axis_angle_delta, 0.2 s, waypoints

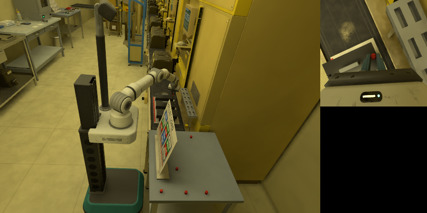R 510 688 78, 13 38 -91, 95 -32 0, 16. Base. Camera 209 -997 1048, 9 82 -56, 99 -3 10

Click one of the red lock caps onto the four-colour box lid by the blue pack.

position: 0.0 0.0 -0.5; rotation: 0.33 -0.94 0.07 0.3; gripper: 0.8
base: 0.0 0.0 0.0
